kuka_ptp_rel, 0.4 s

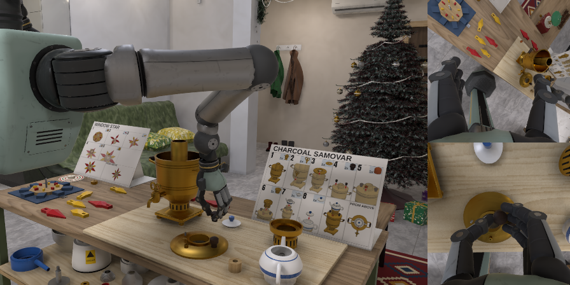R joints 99 40 -122 107 -59 -10 -119, 527 -222 112, 17 -1 -99, 5 -100 2, 22, tips 0 -18 144, 23 12 145, 0 22 147, -23 13 145. L joints 34 128 12 136 -69 42 -87, 357 346 530, 43 -6 -90, 52 -80 30, 126, tips 0 76 145, 23 -74 147, 0 -74 147, -23 -74 147. Torso joints 785. Base. Camera -381 -818 536, 82 54 -19, 55 -83 1

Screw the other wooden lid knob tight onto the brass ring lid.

R: PTP_REL {A1 -1.60, A2 -5.53, A3 -0.96, A4 2.92, A5 2.32, A6 -2.56, A7 -2.32}
R: GRIP(7.2)
R: SET_middle({middle_x 0.0, middle_y -1.2, middle_z -0.8})
L: PTP_REL {A1 -0.05, A2 0.11, A3 0.13, A4 -0.09, A5 0.01, A6 0.14, A7 0.01}
SET_torso({t1 -0.8})
